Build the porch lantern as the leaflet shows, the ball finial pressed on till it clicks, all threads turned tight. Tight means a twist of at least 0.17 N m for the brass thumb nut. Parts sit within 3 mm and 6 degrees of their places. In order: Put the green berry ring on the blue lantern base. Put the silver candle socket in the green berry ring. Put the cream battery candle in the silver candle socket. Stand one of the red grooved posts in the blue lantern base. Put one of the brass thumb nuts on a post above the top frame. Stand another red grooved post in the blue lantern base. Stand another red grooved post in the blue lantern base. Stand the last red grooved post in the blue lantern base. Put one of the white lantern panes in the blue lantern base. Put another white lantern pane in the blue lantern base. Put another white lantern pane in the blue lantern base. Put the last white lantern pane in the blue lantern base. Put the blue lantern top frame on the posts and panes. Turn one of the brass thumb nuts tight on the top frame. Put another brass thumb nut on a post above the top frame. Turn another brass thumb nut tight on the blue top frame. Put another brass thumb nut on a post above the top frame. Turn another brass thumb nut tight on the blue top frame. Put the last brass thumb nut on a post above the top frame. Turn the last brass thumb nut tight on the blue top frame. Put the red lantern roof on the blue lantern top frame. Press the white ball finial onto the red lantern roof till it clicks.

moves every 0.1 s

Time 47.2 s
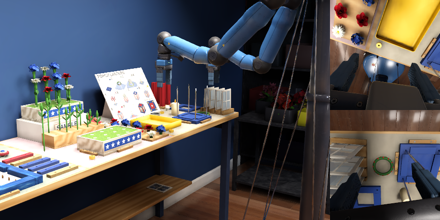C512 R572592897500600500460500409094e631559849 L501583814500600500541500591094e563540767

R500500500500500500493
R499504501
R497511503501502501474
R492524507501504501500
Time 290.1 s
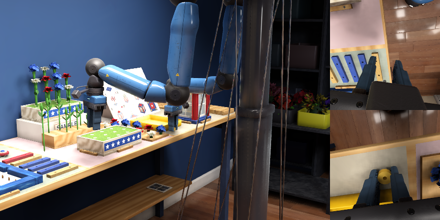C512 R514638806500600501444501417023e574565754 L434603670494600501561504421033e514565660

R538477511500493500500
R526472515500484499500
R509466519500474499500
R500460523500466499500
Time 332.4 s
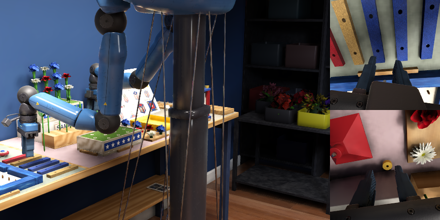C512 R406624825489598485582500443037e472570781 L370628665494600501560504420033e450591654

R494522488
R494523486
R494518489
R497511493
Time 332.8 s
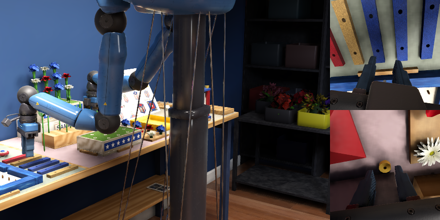C512 R403633820490598485582500443037e471571779 L370628665494600501560504420033e450591654

hold
hold
hold
R500508501499500501500
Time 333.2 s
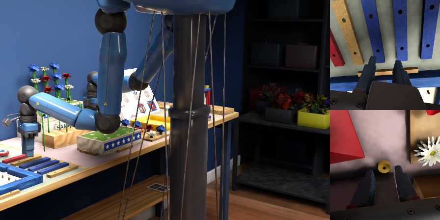C512 R403634820489598485582500443037e471571778 L370628665494600501560504420033e450591654

R499515501
R499515500
R500511500500499500463
R501506500
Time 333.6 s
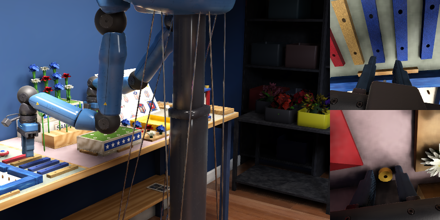C512 R403640820489598483583500444037e471570779 L370628665494600501560504420033e450591654

R500502500
R500501500
hold
hold
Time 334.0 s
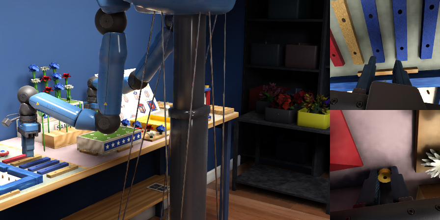C512 R403640820489598484583500444024e470570780 L370628665494600501560504420033e450591654

R504489505
R508477511
R515467520
R523462528500501500500
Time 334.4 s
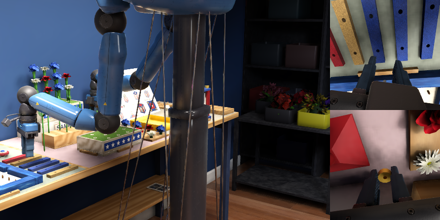C512 R408629827489598484583500443024e473571781 L370628665494600501560504420033e450591654

R530460530500502500500
R534462528500503499500
R538465525501505500500
R540466524502506501500
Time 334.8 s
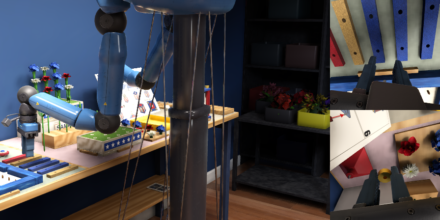C512 R423613839487598486579502438024e479571786 L370628665494600501560504420033e450591654

R540468523506506504500
R539470524511507507500
R539474524511507507500
R541478524509506506500
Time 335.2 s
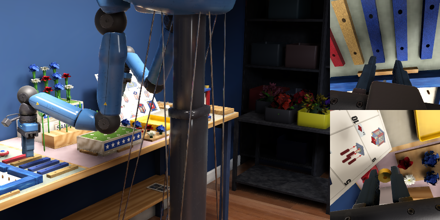C512 R438602849478597500572516433024e489576786 L370628665494600501560504420033e450591654

R544484526508506503500
R546489527506506501500
R548493527504506500500
R550494527503506499500
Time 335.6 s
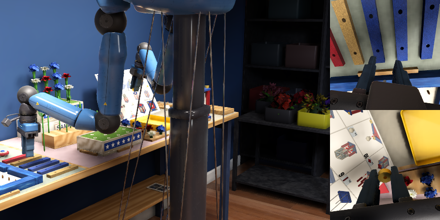C512 R461596862475596512564525428024e498577788 L370628665494600501560504420033e450591654

R551495527502506499500
R552495527501507498500
R552495527501507498500
R552495527500506498500
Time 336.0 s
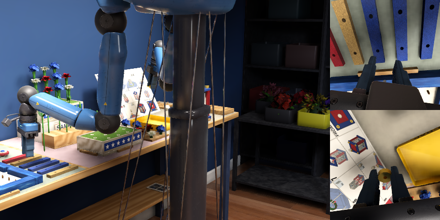C512 R484594874478596515557525422024e506574794 L370628665494600501560504420033e450591654

R551496526499505498500
R550495525497505498500
R549495524495506498500
R548495523493505498500
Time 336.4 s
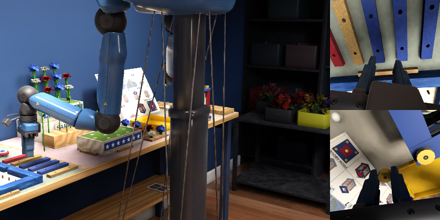C512 R504592884482598512552520417024e515567804 L370628665494600501560504420033e450591654

R548496523490504498500
R547496521487504499500
R542495519489504500500
R537495517492504500500
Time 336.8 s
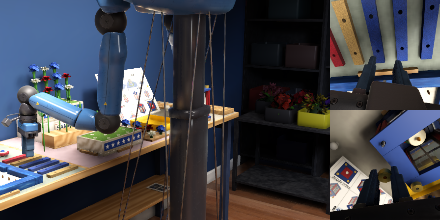C512 R524591894483598496547504412024e525549819 L370628665494600501560504420033e450591654

R531496515494504500500
R525497512498503500500
R517498508500502500500
hold
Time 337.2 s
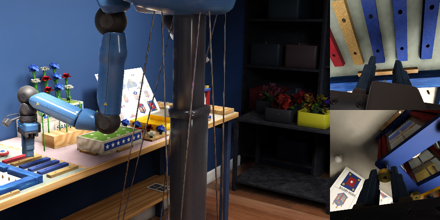C512 R535589900482598491543500410024e531533826 L370628665494600501560504420033e450591654

R501499501
hold
hold
hold
hold
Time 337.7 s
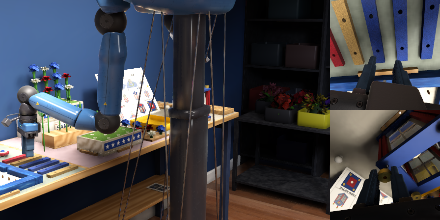C512 R536589900482598491543500410024e531532826 L370628665494600501560504420033e450591654

R499499499
hold
R499500500
hold
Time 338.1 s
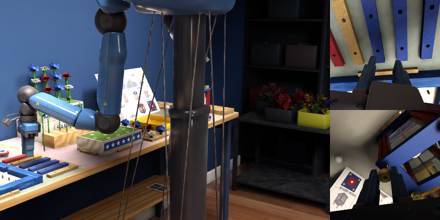C512 R535589900482598491543500410024e531532826 L370628665494600501560504420033e450591654

hold
R501502497
R502505495
R501507497
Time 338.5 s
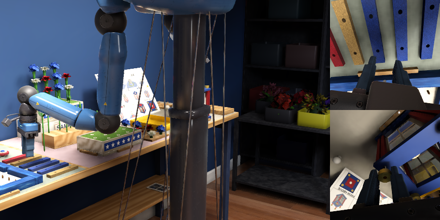C512 R536591899482598491543500410024e531535825 L370628665494600501560504420033e450591654

R500506499
R500503500
hold
hold
hold
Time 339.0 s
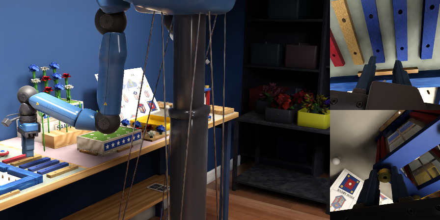C512 R536592899482598491543500410024e531535825 L370628665494600501560504420033e450591654

R500502500
R500504500500500500510
R500503500
hold
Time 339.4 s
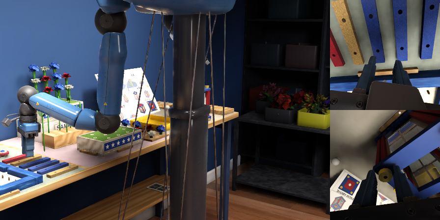C512 R536593899482598491543500410032e531535825 L370628665494600501560504420033e450591654

hold
R500500499501498500500
R500500499503489498500
R500501500505479496500
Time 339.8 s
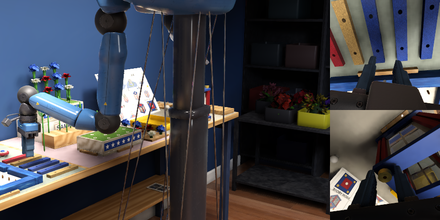C512 R536594899485599493553502415034e531537824 L370628665494600501560504420033e450591654

R500502500507468494500
R500502500508461492500
R499502500506465492500
R499501500504475494466
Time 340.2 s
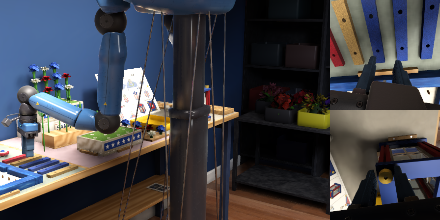C512 R535594899497600498586501449034e526544821 L370628665494600501560504420033e450591654

R501500500502487497500
hold
hold
hold
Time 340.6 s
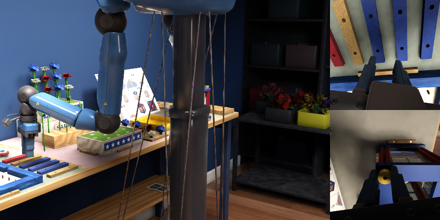C512 R536595899500600499591500459024e526546820 L370628665494600501560504420033e450591654

hold
hold
R499501500
R499502500500504500500
R499502500500524500500
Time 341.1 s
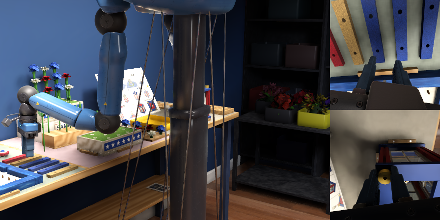C512 R536595899500600500590499457024e525546820 L370628665494600501560504420033e450591654

R500503500500545500500
R500503500500555500500
R499502500500558500500
R499503500500558500500
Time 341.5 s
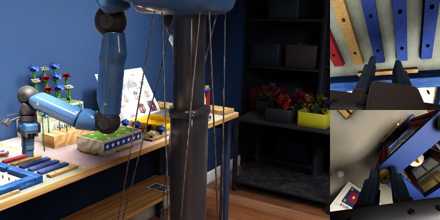C512 R536595899500600500525500403024e526546820 L370628665494600501560504420033e450591654

R499503500500558500500
R499503500500558500500
R499503500500558500500
R499503500500558500500
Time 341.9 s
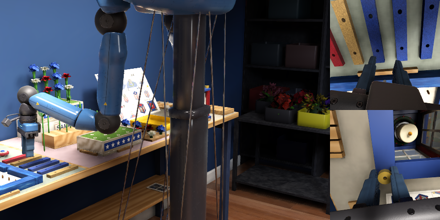C512 R536595899500600500442500418024e526546820 L370628665494600501560504420033e450591654

R499502500500558500500
R499502500499558500500
R499502500499558500500
R499503500500558500500
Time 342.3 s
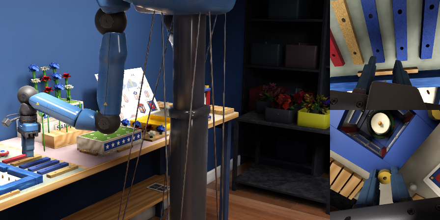C512 R536595899500600500400500492024e526546820 L370628665494600501560504420033e450591654

R499503500500558500500
R500502500500558500500
R500502500500558500500
R500502500499558500500
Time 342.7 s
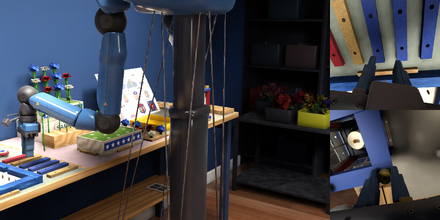C512 R536595899500600500430500571024e526546820 L370628665494600501560504420033e450591654

R500502500499558500500
R500503500500558499500
R500503500500558499500
R500502500499558500500
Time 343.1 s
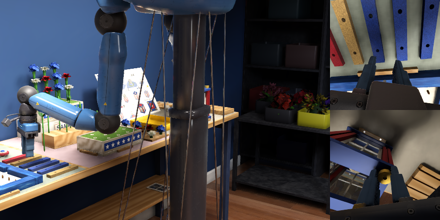C512 R536595899500600500509500600024e525546820 L370628665494600501560504420033e450591654

R500502500499558500500
R500502500500558500500
R500502500500554500510
R500502500499534500507
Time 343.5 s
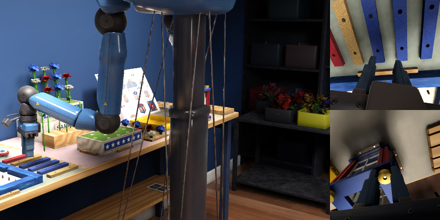C512 R536595899500600500574500567024e526546820 L370628665494600501560504420033e450591654

hold
R500502500500502500500
hold
hold
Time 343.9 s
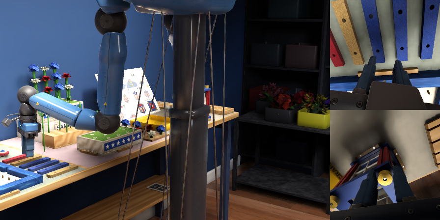C512 R536595899500600500581500559031e526546820 L370628665494600501560504420033e450591654

R500499499500496500500
R500498499500476500500
R500498499500454500500
R500498500500445500500
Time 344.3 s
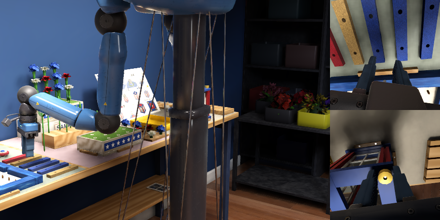C512 R536595899500600500555500584031e526546820 L370628665494600501560504420033e450591654

R500500500500443500500
R500500500500443501500
R500500500500443501500
R500499500500443500500
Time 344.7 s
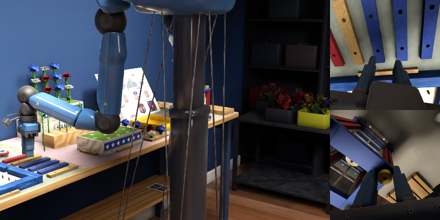C512 R536595899500600500461500592031e526546820 L370628665494600501560504420033e450591654

R500499500500443500500
R500499500500443500500
R500500500500443500500
R500500499500443500500
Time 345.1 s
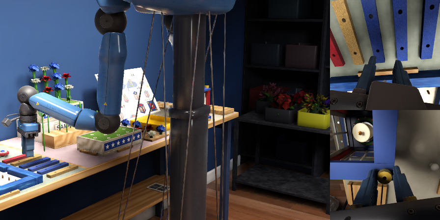C512 R536595899500600500404500530031e525546820 L370628665494600501560504420033e450591654

R500500499500443501500
R500500500500443501500
R500499500500443500500
R500500500500442500500
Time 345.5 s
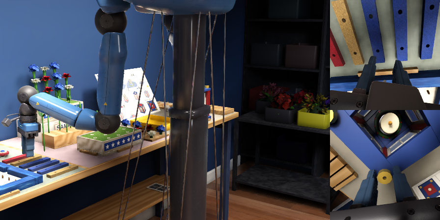C512 R536595899500600499416500446031e526546820 L370628665494600501560504420033e450591654

R500500500500443500500
R500499500500443500500
R500500500500443500500
R500500500500443501500
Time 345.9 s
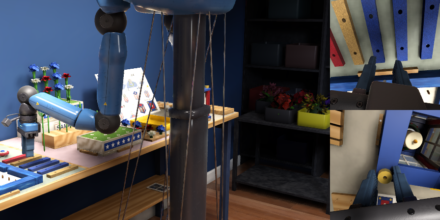C512 R535595899500600499488499401031e525546820 L370628665494600501560504420033e450591654

R500500500500443501500
R500500499500443500500
R500499499501443500500
R500499500500443500500
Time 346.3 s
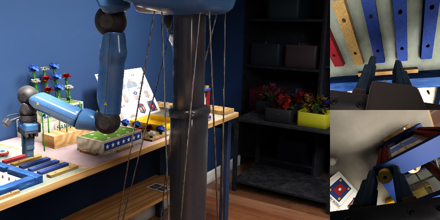C512 R535595899500600499560500420031e525546820 L370628665494600501560504420033e450591654

R501500500500447500500
R500500500500467501500
R500500500500488501500
hold
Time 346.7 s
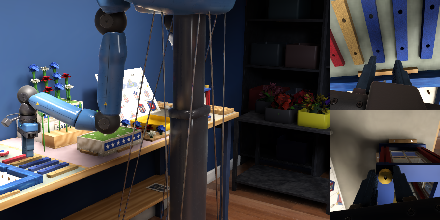C512 R536595899500600499592500460031e526546820 L370628665494600501560504420033e450591654

hold
R500500499500501500469
hold
hold
hold
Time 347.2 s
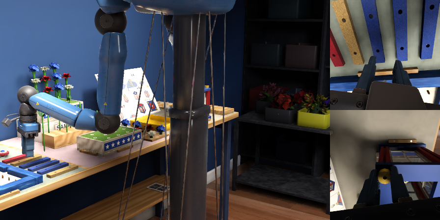C512 R536595899500600499591500459023e526546820 L370628665494600501560504420033e450591654

R500499500500504500500
R500500500500524499500
R500500500500545499500
R500500500500555500500
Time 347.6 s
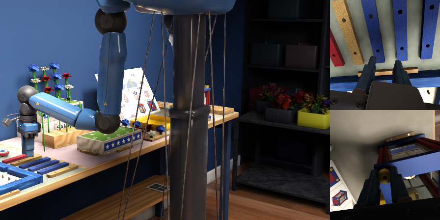C512 R536595899500600499571500430022e526546820 L370628665494600501560504420033e450591654

R500500500500557500500
R500500500500557499500
R500500500500557499500
R500500500500557500500
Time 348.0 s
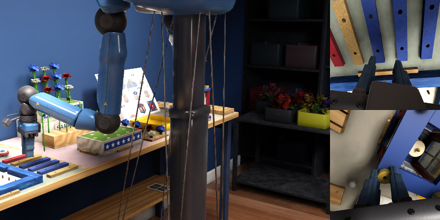C512 R535595899500600500492500400022e525546820 L370628665494600501560504420033e450591654

R500500500499558500500
R500500499499558499500
R500500499500557499500
R500500499500557500500
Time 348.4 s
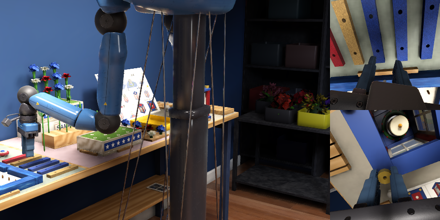C512 R536595899500600500419500442022e525546820 L370628665494600501560504420033e450591654

R500500499500557500500
R500500499499557500500
R500500499499557500500
R500500499500557500500
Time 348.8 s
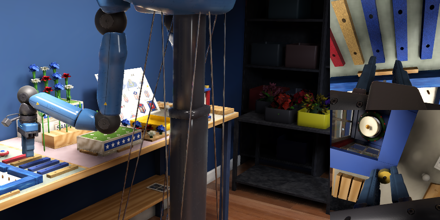C512 R536595899500600500403500525022e526546820 L370628665494600501560504420033e450591654

R499500499500557500500
R499500499499557500500
R499500499499557500500
R499500499499558500500
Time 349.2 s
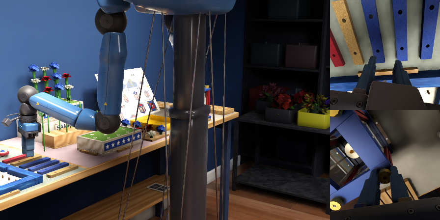C512 R536595899500600500447500585022e526546820 L371628665494600501560504420033e450591654

R499500499499558500500
R499500499499557500500
R499500500499557500500
R499500500499557500500
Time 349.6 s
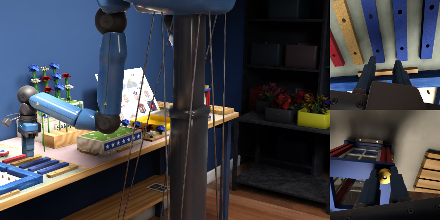C512 R536595899500600500531500595022e526546820 L370628665494600501560504420033e450591654

R499499500499553500510
R499499500499533500509
hold
R499499500500501500500
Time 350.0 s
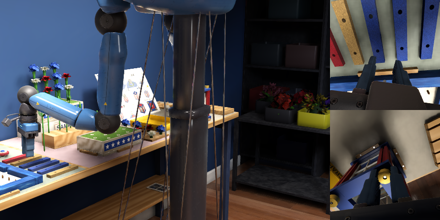C512 R536595899500600499581500559022e526546820 L371628665494600501560504420033e450591654

R499499500500500500500
R500500500
R501500500500496500500
R501500500500476500500
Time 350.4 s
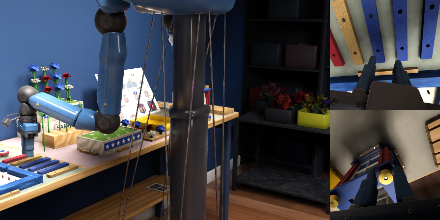C512 R535595899500600500579500561031e525546820 L370628665494600501560504420033e450591654

R500500500500454500500
R500499500500444500500
R500499499500443501500
R500500499500443501500
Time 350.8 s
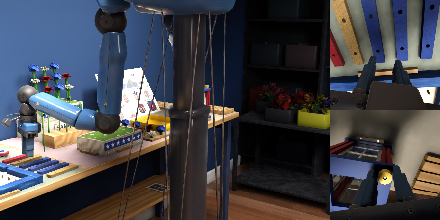C512 R535595899500600500514500599031e526546820 L370628665494600501560504420033e450591654

R500500500500443500500
R500500500500443500500
R500499500500443500500
R500500500500443500500
